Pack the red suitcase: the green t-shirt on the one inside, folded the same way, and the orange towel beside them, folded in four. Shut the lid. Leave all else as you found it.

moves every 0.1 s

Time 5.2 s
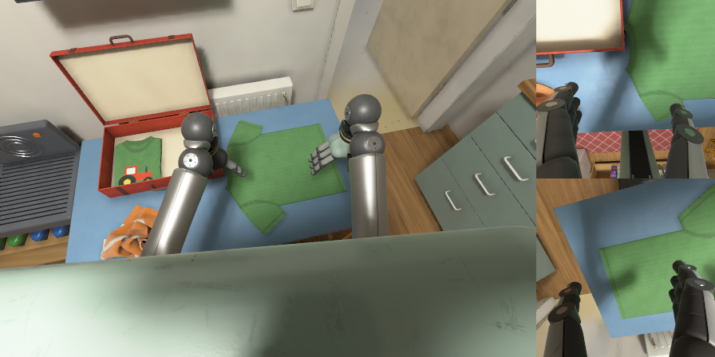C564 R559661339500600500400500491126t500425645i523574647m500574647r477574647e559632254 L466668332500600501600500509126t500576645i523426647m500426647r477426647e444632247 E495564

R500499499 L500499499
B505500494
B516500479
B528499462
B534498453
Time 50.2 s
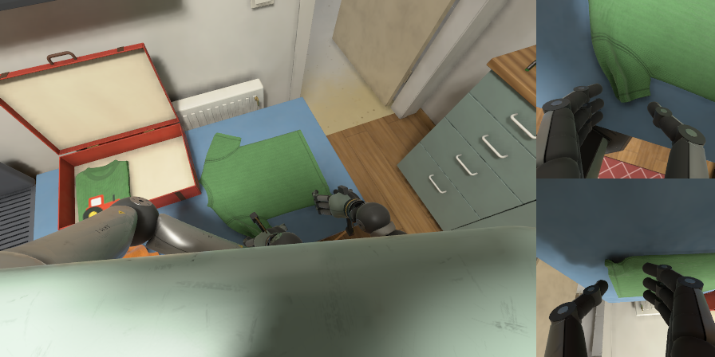C564 R555685322477579557407500463050t500465645i523533647m500533646r477533647e573624202 L502685287477592532582500558068t500544646i523454648m500458648r477454648e436617279 E495564

Lt500528500i500450487m500470499r500453489
Lt500525497i500461483m500477497r500465486
Li500479488m500487497
Li500489491r500488491
Li500494495r500492493
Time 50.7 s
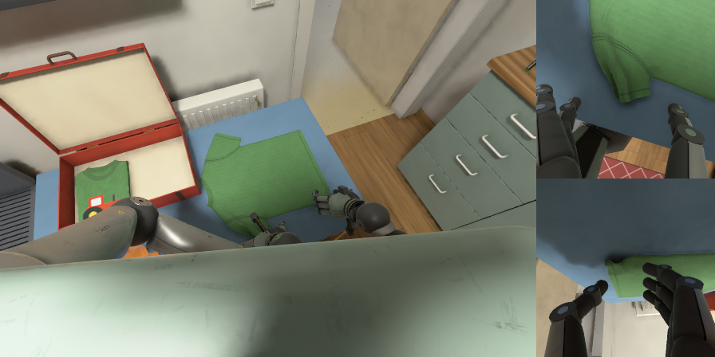C564 R555685322477579557407500463050t500465645i523533647m500533646r477533647e573624202 L502685287477592532582500558126t500574646i523400631m500427647r477403634e436617279 E495564

Lr500494495
Rt500497501i500506501m500503501r500506501 Li500496496
Rt500485504i500524502m500515503r500521502
Rt500473503i500546497m500529502r500546496
Rt500464499i500556486m500535499r500551489
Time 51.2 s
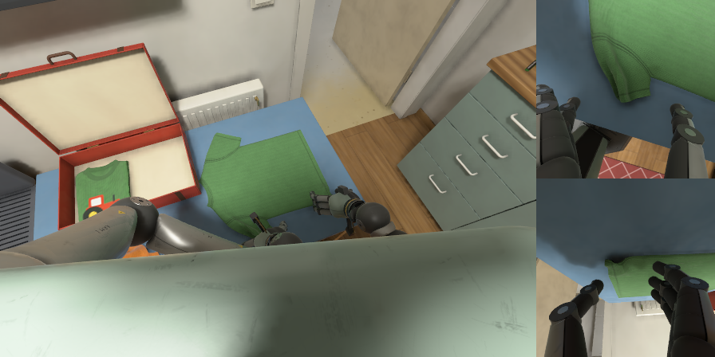C564 R555685322477579557407500463076t500453648i523556649m500547650r477555649e573624202 L502685287477592532582500558126t500576645i523400631m500426647r477397629e436617279 E495564

Rt500473497m500527497r500542485
Rt500484497i500526485r500527485
Rt500491498i500513490r500515489
Rr500508493
Rt500498499i500503497m500499500 Lt500499500i500498498m500501500
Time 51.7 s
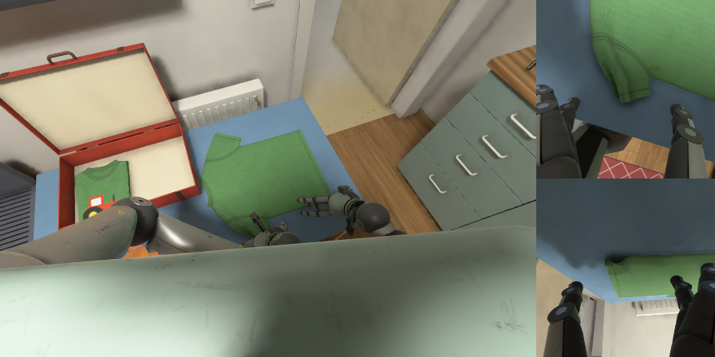C564 R555685322477579557407500463126t500425646i523601631m500573647r477600631e573624202 L502685287477592532582500558126t500576645i523400631m500426647r477397629e436617279 E495564

R499500499t500504499m500496500 Lt500495500m500504500
Rt500508500m500493500 L500500499t500492500m500508500
Rt500510500m500491500 Lt500490500i500497497m500510500
Rt500510500m500490500 L499500499t500490500m500510500
Rt500508499m500489499 Lt500491500m500510500
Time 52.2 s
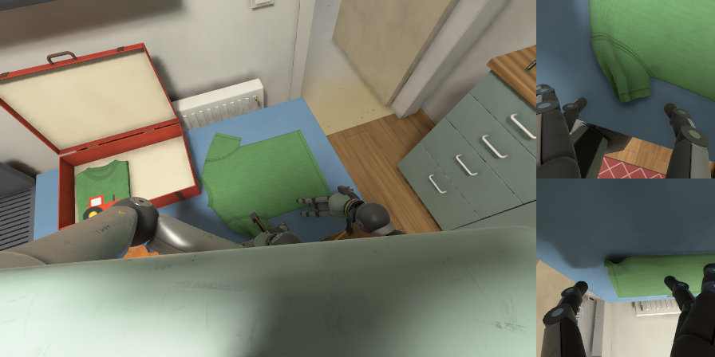C564 R555685322477579557407500463110t500435646i523602629m500563647r477603629e573624202 L502685287477592532582500558110t500565645i523401632m500438647r477397629e436618279 E495564

Rt500507499m500489499 Lt500492500m500510500
Rt500506499m500490499 Lt500494500m500511500
Rt500506500m500490500 Lt500494500m500511500
Rt500507500m500489501 Lt500493500m500511500
Rt500508500m500488501 Lt500492500m500511500
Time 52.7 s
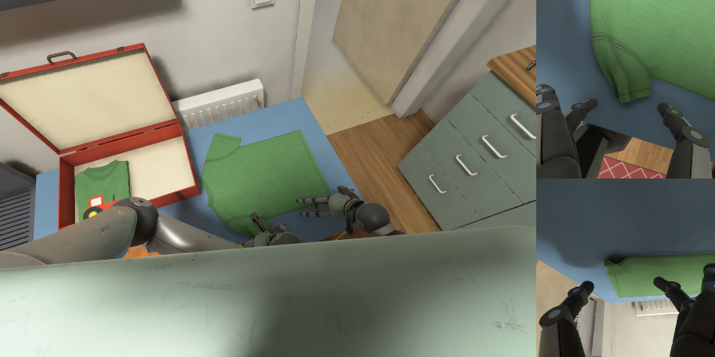C564 R555685322477579557407500463085t500445645i523602629m500547646r477603629e573624202 L502685287478592532582500558085t500556646i523401632m500453647r477397629e436618279 E495564

Rt500509500m500488500 Lt500492500m500512500
Rt500509500m500488500 Lt500491500m500512500
Rt500509500m500489500 Lt500491500m500512500
Rt500509500m500495500 Lt500491500m500505500
Rt500508500m500495500 Lt500491499m500505499
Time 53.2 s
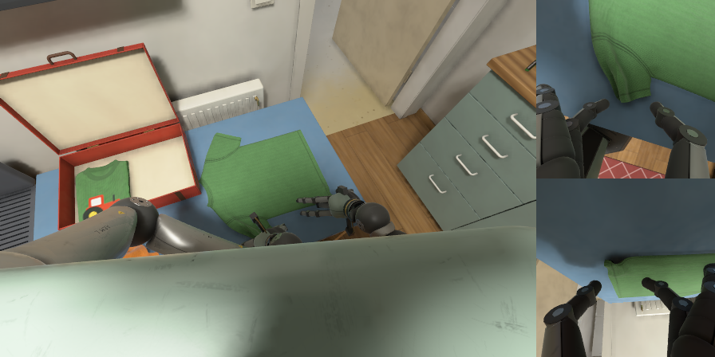C564 R555685322477579557407500463059t500455645i523602629m500531647r477603629e573624202 L502685287477592532582500558059t500546646i523401632m500469647r477397629e436618279 E495564

Rt500509500m500496500 Lt500492499
Rt500510500 Lt500491500m500502500
Rt500504500 Lm500500501
Rt500504499i500499501m500493498r500498502 Lt500497499i500497497m500506499r500502501
Rt500502500i500501500m500500499r500500501 Lt500499500i500496497m500501500r500501500
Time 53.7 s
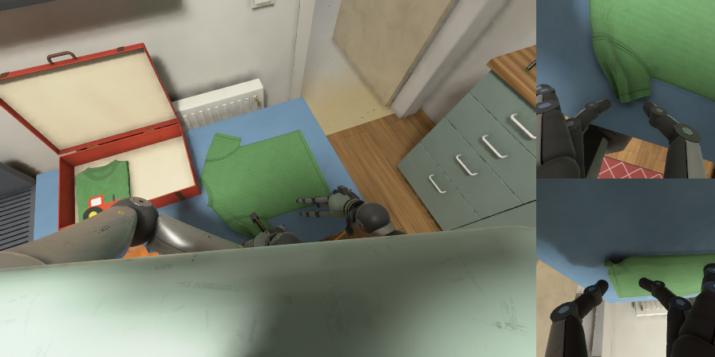C564 R555685322477579557407500463043t500466645i523602629m500526647r477602629e573624202 L502685287477592532582500558044t500534645i523401632m500472647r477398629e436618279 E495564

Rt500505500m500501500 Lt500496500r500499500
Rt500502499m500500501 Lt500497500i500497497m500502500r500499500
Rt500505499i500497503m500492499r500498501 Lt500499500i500498498m500499500r500499500
R500500499t500502500i500499500m500501500r500501499 L500500499t500498500i500499499
R500501499t500502500r500503497 L500501499t500498500m500498500
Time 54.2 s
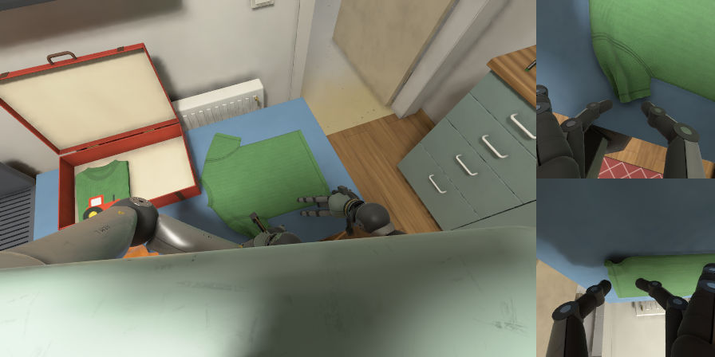C564 R555685322477579557407500463034t500470644i523602630m500522646r477599632e573624202 L502685287477592532582500558041t500532645i523398629m500473646r477397629e436618279 E495564

R500501500i500501499r500503498
R499501500i500504496r500504496 L499501500
R499501499i500504496r500503497 L499501500
R499501499i500504496r500502498 L500501499
R500501499 L500501499
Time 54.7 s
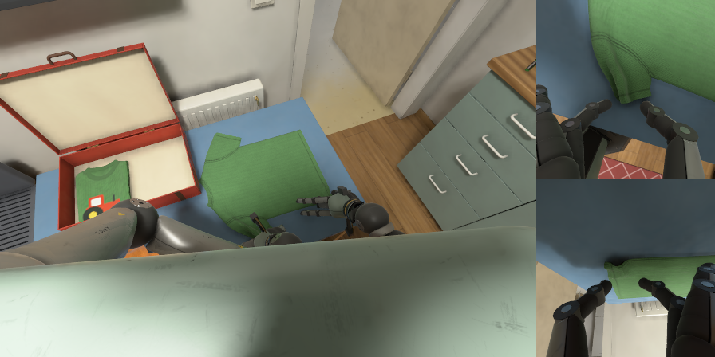C564 R555687322477579557407500463038t500471645i523600632m500526646r477603629e573624202 L502686287477592532582500558040t500530645i523398629m500472646r477397629e436618278 E495564

R500501500 L500501499
R500501500 L499501499
R499501499 L499501499
R499501499 L499501499
R500501499 L500502499
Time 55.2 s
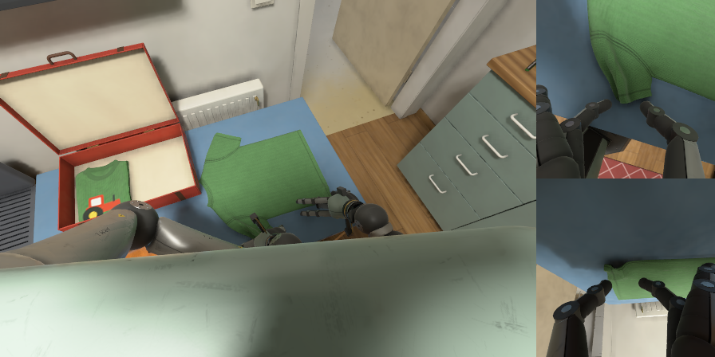C564 R555688322477579557407500463038t500471645i523600632m500527646r477603629e573624202 L502687287478592532582500558040t500530645i523398629m500472646r477397629e436619278 E495564

R500501500 L500502500
R500501500
R499501499 L499501500
R499501499
R499502499 L499501499
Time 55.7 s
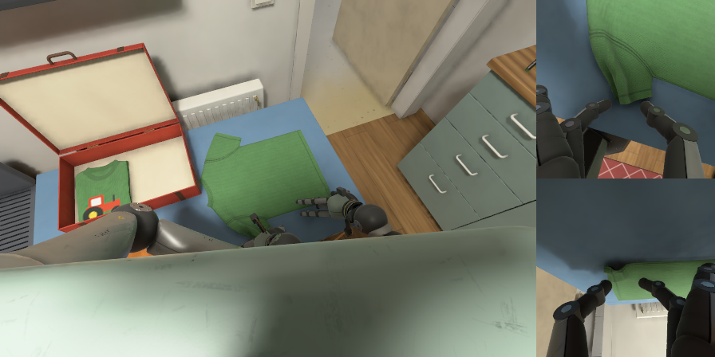C564 R555689322477579557407500463038t500471645i523600632m500527646r477603629e573624202 L502688287477592531582500558040t500530645i523398629m500472646r477397629e436619277 E495564

L500501499
R500501499 L500501500
R500501499 L500501500
hold
R499500500
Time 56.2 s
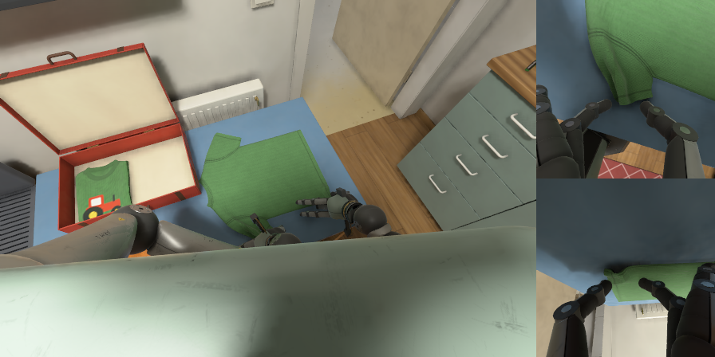C564 R555690322477579557407500463038t500471645i523600632m500527646r477603629e573624203 L502689287477592532582500558040t500530645i523398629m500472646r477397629e436620276 E495564

R499501500 L499501499
hold
hold
L500500499
R500500499
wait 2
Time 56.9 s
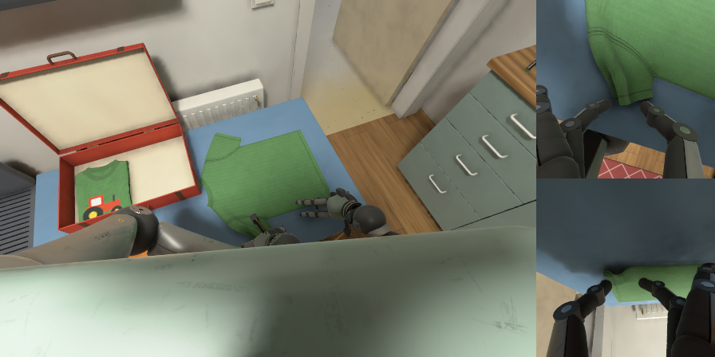C564 R555690322477579557407500463038t500471645i523600632m500527646r477603629e573624203 L502689287478592532582500558040t500530645i523398629m500472646r477397629e436620275 E495564

R500499499499500499500 L498500500500499500500
R500499498498500499500 L496501502
R500499498496500499500 L495503503500499501500
R500500499495500499500 L496504502500499501500
R500501499495500499500 L497504502
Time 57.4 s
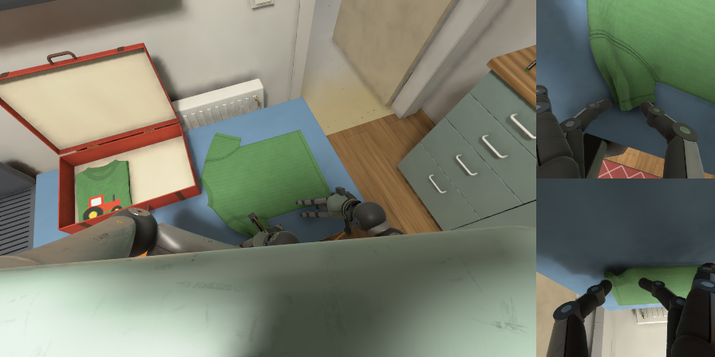C564 R555690322478582553407499463038t500471645i523600632m500527646r477603629e574625205 L500691288476592531581501559040t500530645i523398629m500472646r477397629e435621274 E495564

R500502498495500498500 L497504502499499500500
R500503498495499499500 L498505500
R499504499496499499500 L499506500500499501500
R500506499496499500500 L499506500
R500507499497499500500 L500504499
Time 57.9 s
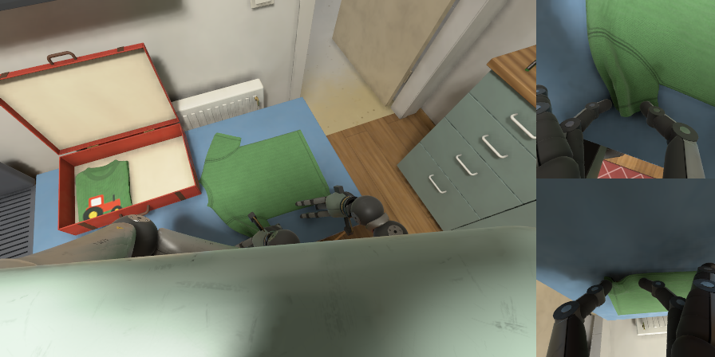C564 R555693321479587545407498462038t500471645i523600632m500527646r477603629e574627209 L500694289475592530580502560040t500530645i523398629m500472646r477397629e436623271 E495564

R500505499498500500500 L499502499
R499502498499500500500
R499502498t500500501
hold
Ri500503498m500499501 Lt500498500m500501500
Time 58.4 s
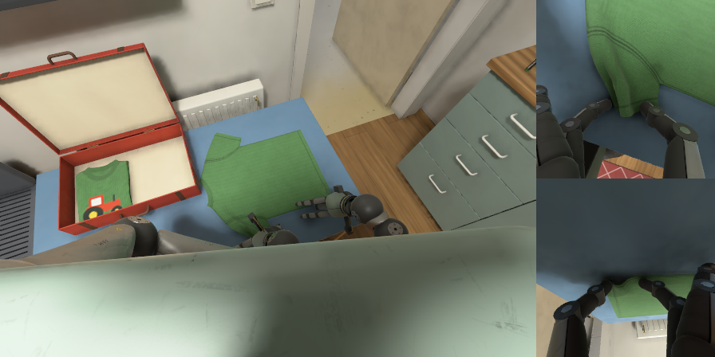C564 R556694322479587544408497462038t500471645i523600631m500527646r477603629e574627210 L500694289475592530580502560040t500530645i523398629m500472646r477397629e435623271 E495564

R499502498t500504500m500496500 Lt500495500m500505500
R498502498t500505500m500495500
Rm500495500 Lm500505500
R497502497t500505500m500495500 Lt500495500m500505500
Rt500505500m500495500 Lt500495500m500505500
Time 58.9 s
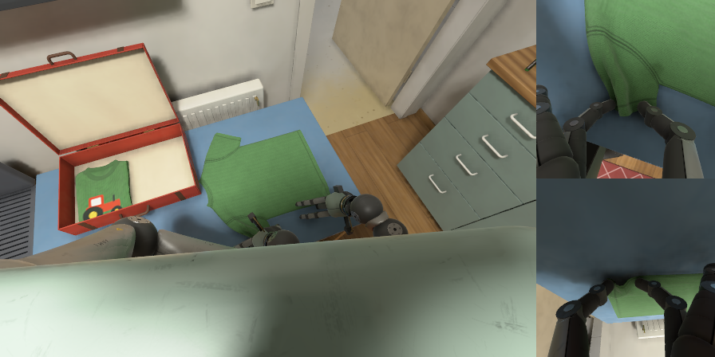C564 R555694322480587544407498462029t500474645i523602629m500520647r477603629e574627210 L500694289475592530580502560029t500526645i523398629m500479646r477397629e435623271 E495564

R497502497t500505500m500495500 Lm500505500
R496502497t500505500m500495500 Lt500495500m500505500
Rt500505500m500495500 Lt500495500m500505500
R497502497t500505500m500495500 Lm500505500
R497502497t500506500m500495500 Lt500495500m500505500
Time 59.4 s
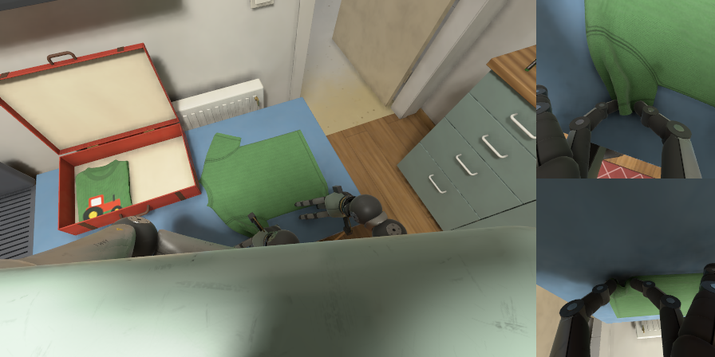C564 R555694321480587544408498462018t500478645i523602629m500513647r477603629e574627209 L500694289475592530580502560017t500521645i523398629m500486647r477397629e435623271 E495564

Rt500506500m500495500 Lt500495500m500505500
R497503497t500506500m500495500 Lm500505500
R497503497t500506500m500495500 Lt500495500m500505500
R496503497t500506500m500495500 Lt500495500m500505500
Rt500506500m500494500 Lm500505500
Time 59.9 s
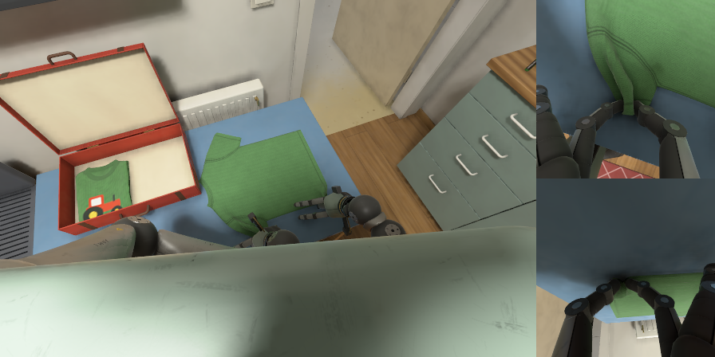C564 R554694321480587544407498462005t500484646i523602629m500507647r477603629e574627209 L500694289475592530580502560005t500516645i523398629m500493647r477397629e435623271 E495564

Rt500507499m500494499 Lt500495500m500505500
Rt500507499m500494499 Lt500495500m500506500
Rt500507499 Lt500495500m500506500
Rt500507499 Lt500497499m500505498
Rt500504498m500496498 Lt500492497i500503503m500513494r500502502
Rt500508497i500498502m500489495r500498502 Lt500487495i500506505m500519490r500505505
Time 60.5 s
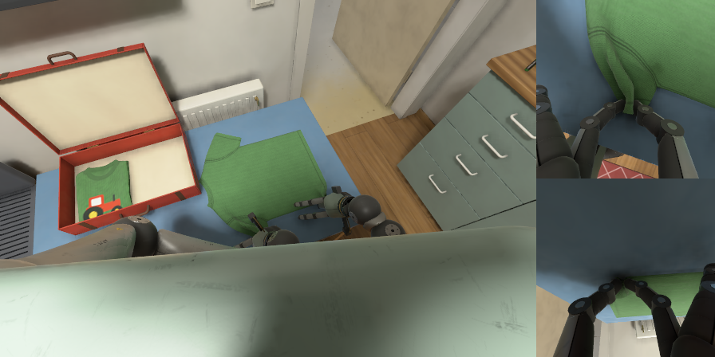C564 R554694321480587544407498462002t500486646i523602629m500505648r477603629e574627209 L500694289475592530580502560002t500515646i523398629m500495648r477398629e435623271 E495564

Rt500512495i500494505m500483492r500494505 Lt500486494m500520489r500508506
Rt500514494m500480490 Li500506505r500507506
Ri500494505m500481490r500494505 Li500506505r500506505
R498502498i500494505r500494505 Li500507505r500507505
R498500499498500500500i500493505r500494505 L498497500499500500500i500506504
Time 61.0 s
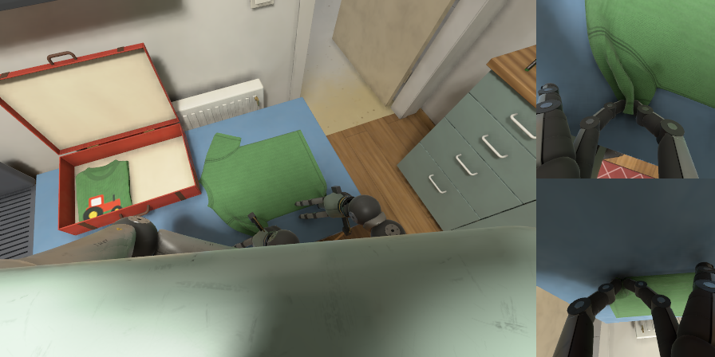C564 R554694321479587544407498462001t500486646i523596635m500504647r477597634e574627209 L500694289475592530580502560001t500514645i523406636m500495648r477406637e435623271 E495564

R499497500497500498500i500493505r500493505 L497493501499501499500i500504503
R499493502496501498500r500494504 L497489503498502498500t500488495i500505503m500517491r500504502
R499490503496501497500t500512495i500495503m500483492 L497486503498502498500t500491497m500512494r500504503
R498490504496500497500t500509497m500488495r500496502 L497485504498502497500t500492497i500501500m500511495r500503502
R499491504495500497500t500508497i500498501m500490496 L497485506498502497500i500500499r500501500
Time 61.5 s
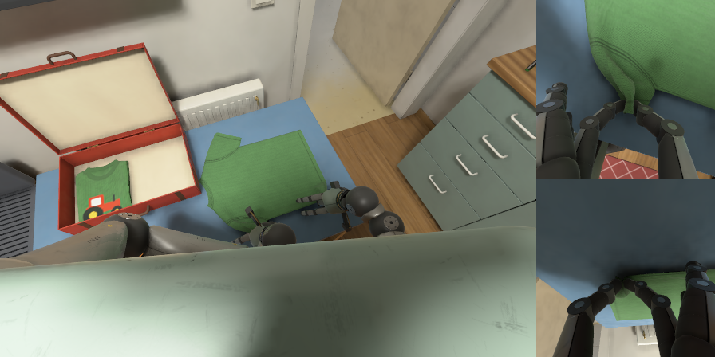C564 R554690322484591538407499463001t500486646i523587641m500504647r477588641e573629213 L499688291479594528582501558001t500514646i523414642m500495648r477413642e431621272 E495564

R498490505494501497500i500499500 L496485507498502497500i500501500r500495497
R498491506494501497500r500498501 L495485509497503497500i500503501
R497492507493500497500i500499500 L494484510496503497500i500502501e490500496
R497492508493500497500i500498501 L493484512495503497500r500495496e491501495
R496493508493500497500t500509497m500489495 L493485514495504497500e492503491
